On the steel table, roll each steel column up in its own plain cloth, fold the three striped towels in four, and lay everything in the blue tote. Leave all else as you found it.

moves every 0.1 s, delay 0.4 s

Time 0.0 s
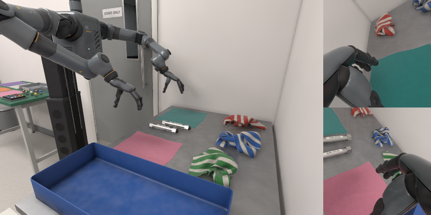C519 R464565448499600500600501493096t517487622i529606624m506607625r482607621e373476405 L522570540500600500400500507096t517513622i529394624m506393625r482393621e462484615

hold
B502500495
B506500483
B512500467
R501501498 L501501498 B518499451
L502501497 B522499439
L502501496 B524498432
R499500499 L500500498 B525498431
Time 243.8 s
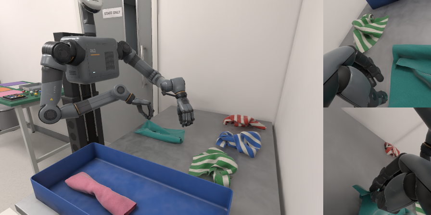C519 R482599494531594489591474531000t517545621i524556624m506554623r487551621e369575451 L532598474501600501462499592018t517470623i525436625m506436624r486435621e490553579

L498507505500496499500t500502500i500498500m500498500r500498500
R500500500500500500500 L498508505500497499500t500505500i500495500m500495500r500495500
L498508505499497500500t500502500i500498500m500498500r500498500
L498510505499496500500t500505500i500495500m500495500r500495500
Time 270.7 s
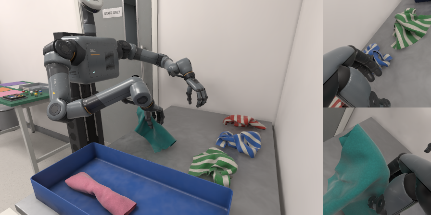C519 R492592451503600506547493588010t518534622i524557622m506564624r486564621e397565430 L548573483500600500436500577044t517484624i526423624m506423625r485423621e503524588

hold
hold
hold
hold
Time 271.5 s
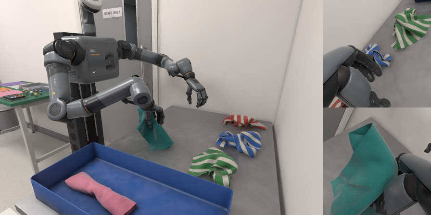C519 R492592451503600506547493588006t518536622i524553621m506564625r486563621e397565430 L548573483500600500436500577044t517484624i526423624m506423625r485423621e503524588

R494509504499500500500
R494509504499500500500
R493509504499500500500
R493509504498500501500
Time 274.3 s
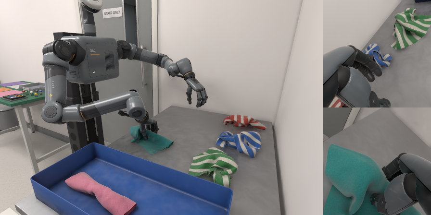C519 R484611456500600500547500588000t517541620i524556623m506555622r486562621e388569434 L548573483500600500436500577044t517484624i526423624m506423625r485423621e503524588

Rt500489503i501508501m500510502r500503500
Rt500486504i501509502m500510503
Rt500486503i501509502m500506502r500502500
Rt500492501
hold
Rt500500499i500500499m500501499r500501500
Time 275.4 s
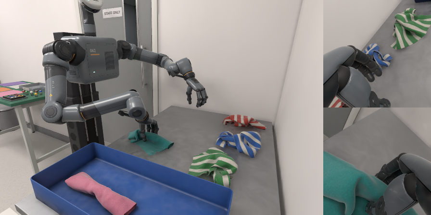C519 R484611456500600500547500588026t517524624i525568625m506566625r486566621e388569434 L548573483500600500436500577044t517484624i526423624m506423625r485423621e503524588

Ri500503500m500503500r500503500
Rt500497500i500503500m500503500r500504500
hold
Rr500502500
Rt500497500i500502500m500502500r500502500
Rt500497500i500503500m500503500r500502500
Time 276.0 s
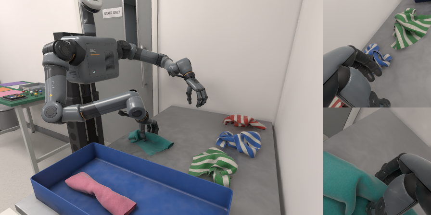C519 R484611456500600500547500588031t517523624i526570624m506570624r485570621e388569434 L548573483500600500436500577044t517484624i526423624m506423625r485423621e503524588

Rt500497500r500502500
hold
Rt500497500i500502500m500502500r500502500
Rt500497500i500503500m500503500r500503500
hold
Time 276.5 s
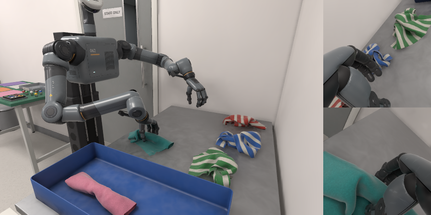C519 R484611456500600500547500588039t517519624i526575625m506575624r485575621e388569434 L548573483500600500436500577044t517484624i526423624m506423625r485423621e503524588

hold
Rt500498500i500502500m500502500r500502500
Rt500497500i500503500m500503500r500503500
hold
hold
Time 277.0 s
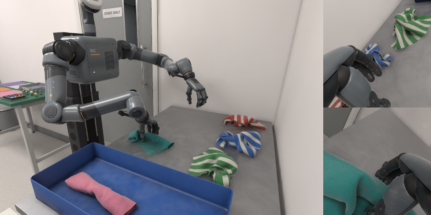C519 R484611456500600500547500588046t516516624i526578625m506578624r485578621e388569434 L548573483500600500436500577044t517484624i526423624m506423625r485423621e503524588

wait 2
R503498499
R505496498
R505498498
R504502499
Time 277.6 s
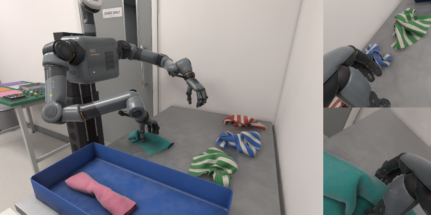C519 R484611456500600500547500588051t516513624i527581625m506581624r484581621e388569434 L548573483500600500436500577044t517484624i526423624m506423625r485423621e503524588

R504504499
R503503499
R501502499
hold
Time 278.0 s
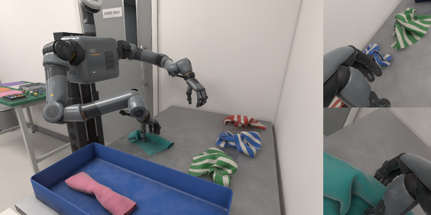C519 R486610455500600501547500588051t516513624i527581625m506581624r484581621e390568433 L548573483500600500436500577044t517484624i526423624m506423625r485423621e503524588

R500500500
Rt500503500i500497500m500497500r500497500
Rt501505500i500498500m500499500
Rt501512499i500494500m500497500r500498500
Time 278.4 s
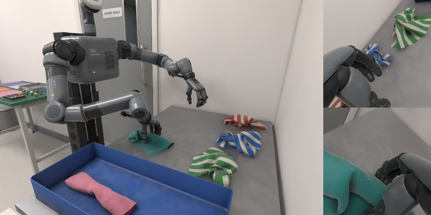C519 R487611455500600500547500588051t516513624i527580625m506581624r484580621e391568433 L548573483500600500436500577044t517484624i526423624m506423625r485423621e503524588

Rt500503500i500499500m500499500
Ri500498500m500498500r500497500
Rt500499500i500499500m500499500r501494500
Rt500507499i500495500m500498500
Rt500502500m500496500r500497500
Rm500495500r500499500
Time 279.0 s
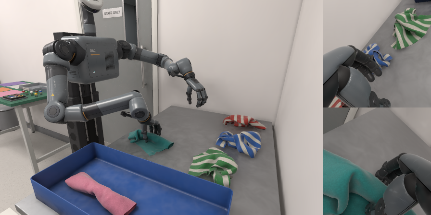C519 R487611455500600500547500588041t517520623i526577625m506578624r485578621e391568433 L548573483500600500436500577044t517484624i526423624m506423625r485423621e503524588

Rt500507499i500496499m500497499r500497500
Rt501518496i499490498m500496499r500496500
Rt500501500i500498500m500496500r500498500
Rt501506499i500496500m500497500r500496500
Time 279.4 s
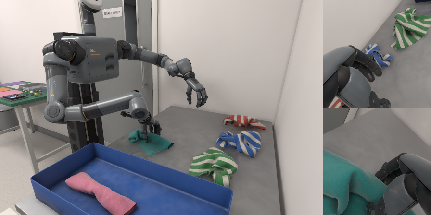C519 R487611455500600500547500588035t517522623i526573625m506575624r485573621e391568433 L548573483500600500436500577044t517484624i526423624m506423625r485423621e503524588

Rt502515496i499489498m500495499r500496500
Rt502518495i499489497m500495499r500496500
Rt503528490i499482495m500492498r500497500
Rt504532486i498479493m500491497r500496500
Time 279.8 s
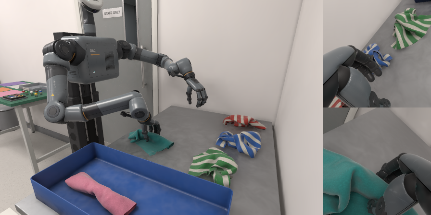C519 R487611455500600500547500588026t517528622i526570624m506570624r485570621e391568433 L548573483500600500436500577044t517484624i526423624m506423625r485423621e503524588

R500500500t504534485i498478493m500489497
Rt504535484i498477492r501493498
Rt503519490i499485494m500493498r501493498
Rt504519490i499483494m500494499
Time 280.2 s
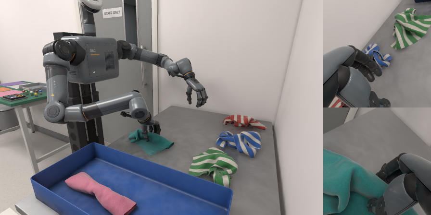C519 R487612454500600500547500588021t517531622i525568624m506568624r486567622e391568433 L548573483500600500436500577044t517484624i526423624m506423625r485423621e503524588

Rt504520490
Ri499482493m500494498r500495499
Rt503520490i499482493m500495498
Rt502513494i499486495m500497499r500497499
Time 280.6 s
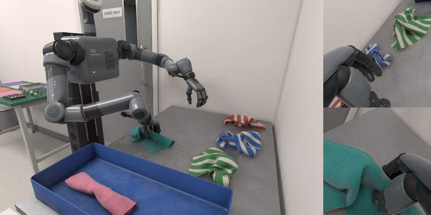C519 R487612454500600500547500588000t518546617i525559622m506559621r486562621e391568433 L548573483500600500436500577044t517484624i526423624m506423625r485423621e503524588

Rt501507498i499490497m500499500
Rt501504500i499492498m500500501
hold
Rt501507498
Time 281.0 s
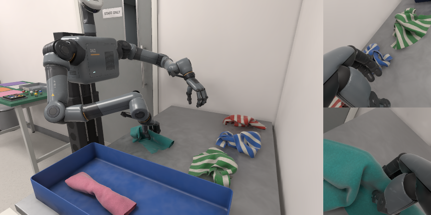C519 R487612454499600501547500588000t518546618i525559623m506557622r486561621e391568433 L548573483500600500436500577044t517484624i526423624m506423625r485423621e503524588

Ri499493498m500499500r500498500
Rt501509497
hold
Rr500497499
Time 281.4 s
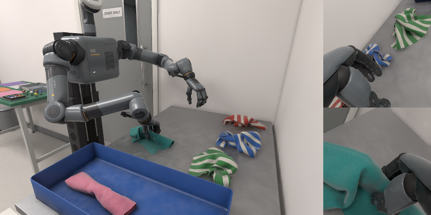C519 R487612454500600501547500588000t517542620i524557623m506557623r486561621e391568433 L548573483500600500436500577044t517484624i526423624m506423625r485423621e503524588

hold
Ri499492498
hold
Rm500499500
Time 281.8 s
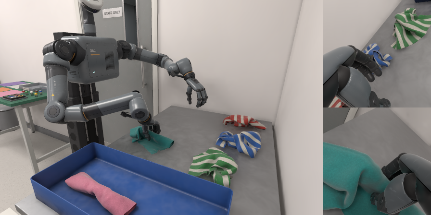C519 R487612454500600500547500588000t517542621i524557623m506557623r486561621e391568433 L548573483500600500436500577044t517484624i526423624m506423625r485423621e503524588

R499498501t502510496
hold
hold
hold
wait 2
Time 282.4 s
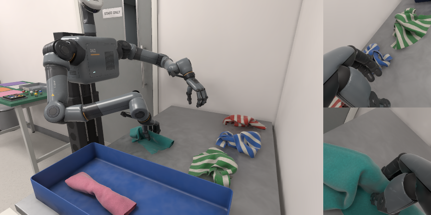C519 R487612455500600501547500588000t517542621i524557624m506556623r486561621e391568433 L548573483500600500436500577044t517484624i526423624m506423625r485423621e503524588

hold
R500495500
R500492500
R500490500
R499490500
R500490500t502514495i499490497m500498499r500496499
R500489500t503518492i499488495m500497498
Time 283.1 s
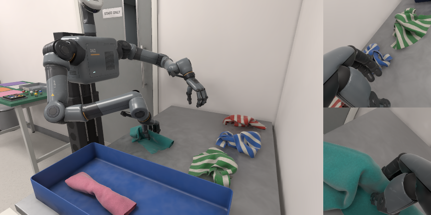C519 R487610455500600501547500588000t517542621i524557624m506556623r486561621e391568433 L548573483500600500436500577044t517484624i526423624m506423625r485423621e503524588

R500489500t503521490i499485494m500496498r500495498
R499490500t504525488i499483493m500495498r500494498
Rt505527485i498482492m500494497
R500497501t505529484i498481491
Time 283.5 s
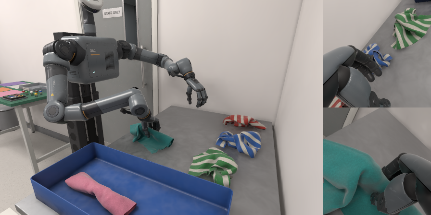C519 R487607455500600501547500588000t517542621i524557624m506556623r486561621e391568433 L548573483500600500436500577044t517484624i526423624m506423625r485423621e503524588

Rr501493498
hold
R500498500499500499500
hold
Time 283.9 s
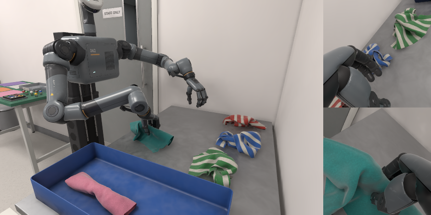C519 R487604455499600501547500588000t517543620i524557623m506555622r486561621e392567432 L548573483500600500436500577044t517484624i526423624m506423625r485423621e503524588

hold
hold
hold
hold
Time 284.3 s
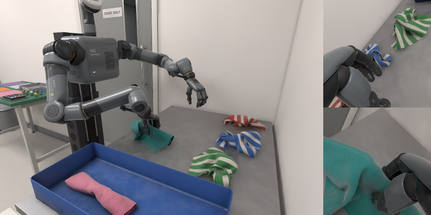C519 R487604455500600500547500588000t517544620i524557623m506555622r486560622e392567432 L548573483500600500436500577044t517484624i526423624m506423625r485423621e503524588

hold
R499495499500500498500
R498491497501500496500e496502502
R498489496501500496500r501493497
R498489496500499496500
R498490496500499496500
R498490496501500496500
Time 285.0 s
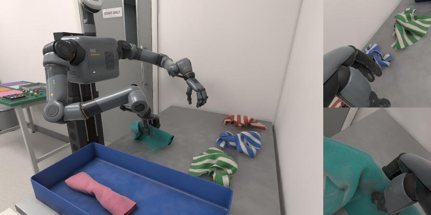C519 R487603454502600500547499588000t517544620i524557623m506555622r486560622e390568432 L548573483500600500436500577044t517484624i526423624m506423625r485423621e503524588

R498489496501500496500
R498489497500500496500
R498489497500500496500
R498490496500500496500
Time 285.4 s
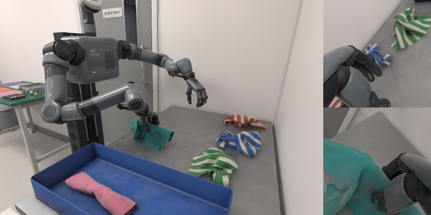C519 R486600453506600501546496588000t517544620i524557623m506555622r486560621e389568432 L548573483500600500436500577044t517484624i526423624m506423625r485423621e503524588

R499490496501500496500
R499490496501500496500
R499494498500500497500
R499497500
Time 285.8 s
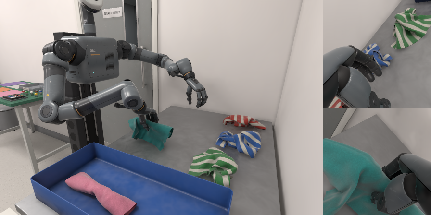C519 R486596451512599502546493588000t517544620i524557623m506555622r486560621e386568431 L548573483500600500436500577044t517484624i526423624m506423625r485423621e503524588

hold
hold
hold
hold
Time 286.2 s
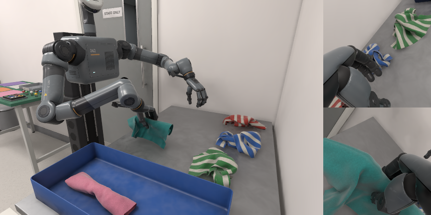C519 R486593450517599503546490588000t517544620i524557623m506555622r486560621e385568431 L548573483500600500436500577044t517484624i526423624m506423625r485423621e503524588

hold
R500499500
hold
R499499501
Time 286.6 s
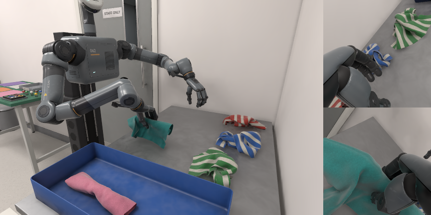C519 R486593450517598503546490588000t517544620i524557623m506555622r486560621e384568431 L548573483500600500436500577044t517484624i526423624m506423625r485423621e503524588

hold
hold
hold
hold
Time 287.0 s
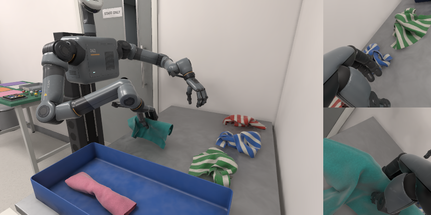C519 R486593449517599503546490588000t517544620i524557623m506555622r486560621e385568431 L548573483500600500436500577044t517484624i526423624m506423625r485423621e503524588

hold
hold
hold
hold
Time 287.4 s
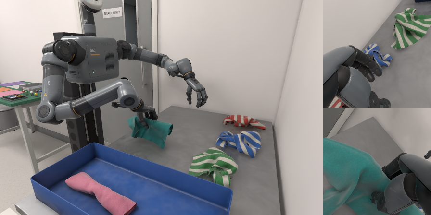C519 R486593450517598503546490588000t517544620i524557623m506555622r486560621e384568431 L548573483500600500436500577044t517484624i526423624m506423625r485423621e503524588

hold
R497492490501500499500
R495486480502499498500
R493484476503499498500
R492486476503499498500
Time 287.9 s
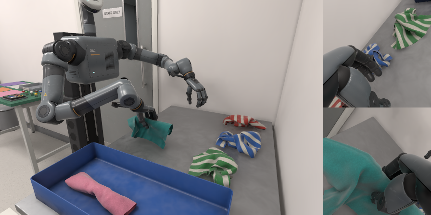C519 R486593450517598503546490588000t517544620i524557623m506555622r486560621e384568431 L548573483500600500436500577044t517484624i526423624m506423625r485423621e503524588

R492487476503500498500
R492488475503500499500
R492490475503499498500
R492491474503499498500
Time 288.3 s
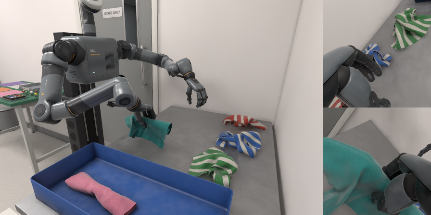C519 R484588442519598507545485588000t517544620i524557623m506555622r486559621e383566429 L548573483500600500436500577044t517484624i526423624m506423625r485423621e503524588

R491493473504500498500
R491493473504499498500
R490495472504499497500e501497497
R490495471505499497500
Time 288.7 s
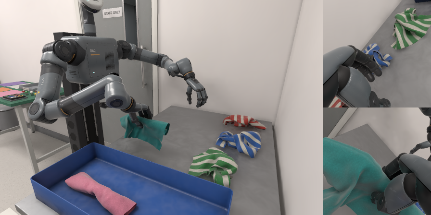C519 R481583431522597511543480588000t517544620i524557623m506555622r486559621e381564425 L548573483500600500436500577044t517484624i526423624m506423625r485423621e503524588

R490495472505499497500
R490495471504499497500
R489497472505499497500
R489498473505499498500
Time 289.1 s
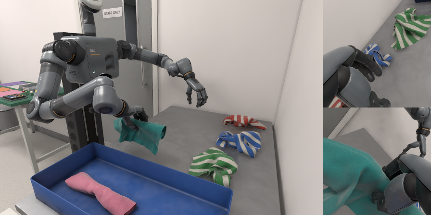C519 R477581419525595518542473587000t517544620i524557623m506555622r486559621e381562423 L548573483500600500436500577044t517484624i526423624m506423625r485423621e503524588

R488499474503500498500
R488501474502500498500
R487503475502499498500
R487505476503499499500e500489489
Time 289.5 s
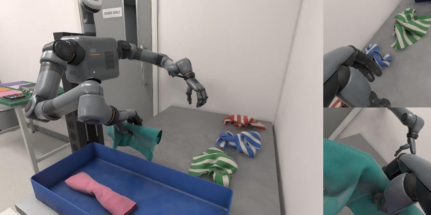C519 R472580405529592527539463584000t517544620i524557623m506555622r486559621e382559420 L548573483500600500436500577044t517484624i526423624m506423625r485423621e503524588

R489506479503500499500e497487487
R491507482502500499500e499490491
R493508487e502494495
R495509491
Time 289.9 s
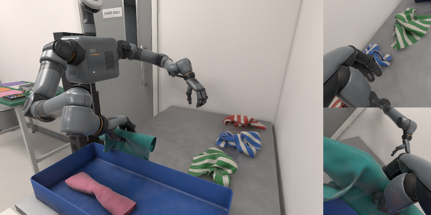C519 R467582394531590531537459583000t517544620i524557623m506555622r486559621e382555416 L548573483500600500436500577044t517484624i526423624m506423625r485423621e503524588

R496511493
R496514494
R497515495
R498514497
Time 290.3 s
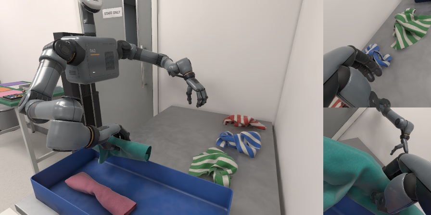C519 R464586388531589533537456582000t517544620i524557623m506555622r486559621e383552413 L548573483500600500436500577044t517484624i526423624m506423625r485423621e503524588

R499512498
R499511499498500500500
R499510500
R499511500498500500500
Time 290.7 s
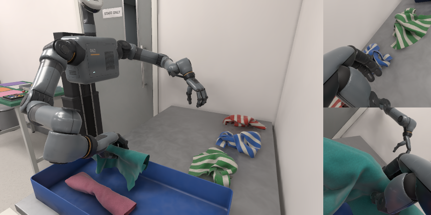C519 R463592386531589533537456582000t517544620i524557623m506555622r486559621e384552413 L548573483500600500436500577044t517484624i526423624m506423625r485423621e503524588

R499511500498501501500
R499510500
R500505500499500500500
hold
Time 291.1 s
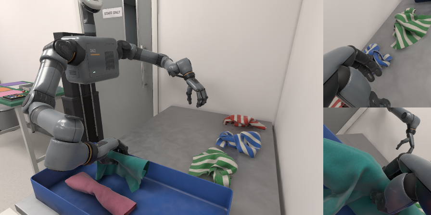C519 R463598385531590531537458583000t517544620i524557623m506555622r486559621e386553414 L548573483500600500436500577044t517484624i526423624m506423625r485423621e503524588

hold
hold
hold
hold
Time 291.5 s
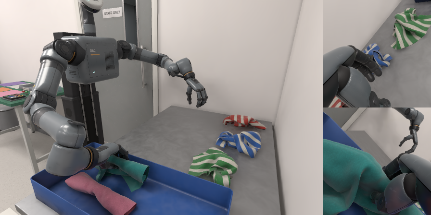C519 R463601385530590530538460583000t517544620i524557623m506555622r486559621e387553414 L548573483500600500436500577044t517484624i526423624m506423625r485423621e503524588

hold
R497499496499500500500
R494499491
R494500490499500500500
R495501491498501500500
R495501492498500501500
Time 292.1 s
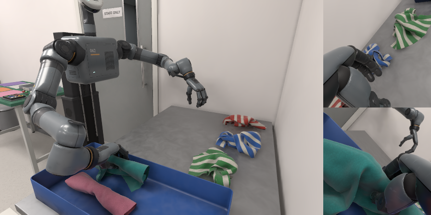C519 R463601385530591530538460583000t517544620i524557623m506555622r486559621e387553414 L548573483500600500436500577044t517484624i526423624m506423625r485423621e503524588

R495501493498500501500
R497501495497500502500
R498502496496501503500
R499503497496501503500
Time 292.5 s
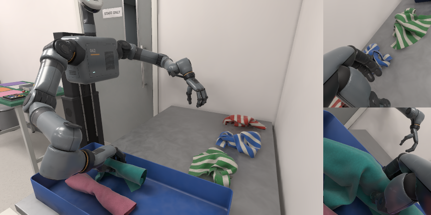C519 R460602381530591528539461584000t517544620i524557623m506555622r486559621e387552413 L548573483500600500436500577044t517484624i526423624m506423625r485423621e503524588

R498504498496501504500
R499503499495501504500
R499503499495501504500
R500504500496500504500
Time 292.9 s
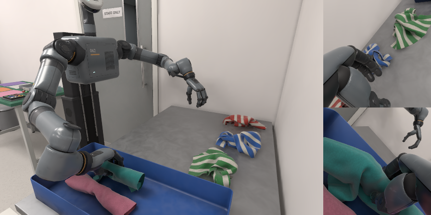C519 R459603378527593525540466585000t517544620i524557623m506555622r486559621e388551412 L548573483500600500436500577044t517484624i526423624m506423625r485423621e503524588

R501504501496500504500
R501503502496501504500
R500503502496501504500
R501503502496500504500
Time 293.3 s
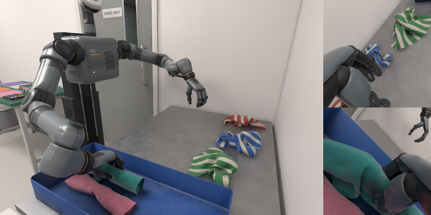C519 R458606377521596518543474586000t517544620i524557623m506555622r486559621e387551412 L548573483500600500436500577044t517484624i526423624m506423625r485423621e503524588

R501503502497500504500
R501501501498500502500
hold
R500498500
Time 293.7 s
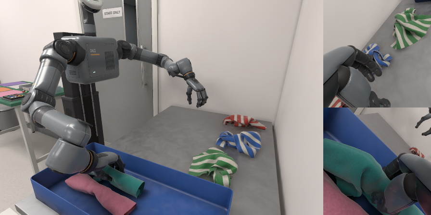C519 R458608378515598513545482587000t517544620i524557623m506555622r486559621e386551413 L548573483500600500436500577044t517484624i526423624m506423625r485423621e503524588

hold
hold
R500499501500500500500
R500500501499500501500t503519491i499486495m500497499r500497499
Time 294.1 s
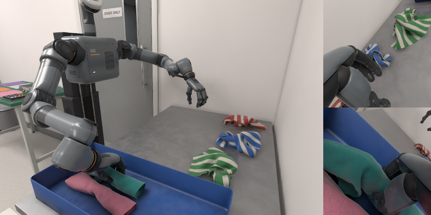C519 R459610378511599510546486588000t517544620i524557623m506555622r486559621e387552413 L548573483500600500436500577044t517484624i526423624m506423625r485423621e503524588

R500499501499500502500t501502500i500497499m500503501r500501500
R501498501499500502500t500489503i500504501m500507502r500503500
Rt500485503i501508501m500510502r500505500
R500499501499500501500t499487503i501506502m500506502r500502499
R500499501499501502500t500488501i501508501m500506501r500504499
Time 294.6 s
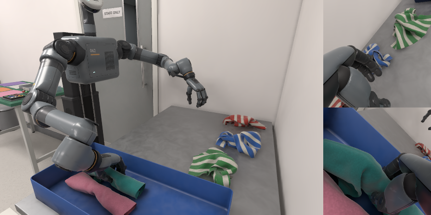C519 R459610378509599509546488588000t517543620i524557623m506555622r486560621e387552413 L548573483500600500436500577044t517484624i526423624m506423625r485423621e503524588

R499500500499501502500r500502500
R499501500499500502500t500492499i501505499m500504499r500504500
Rt500496500i500501500m500502500r500502500
R501500500500500502500t500495500i500501500m500503500r500504500
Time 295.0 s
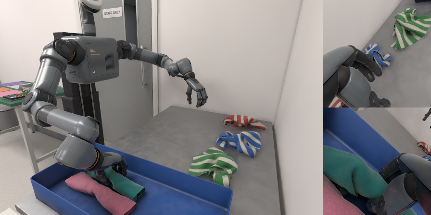C519 R459609378507599508547490588023t517527624i525566625m506565625r486565621e387551413 L548573483500600500436500577044t517484624i526423624m506423625r485423621e503524588

R501500501499500502500t500494500i500502500m500504500r500505500
Rt500497500
Rt500501500i500503500m500503500r500503500
Rt500501500i500503500m500503500r500503500
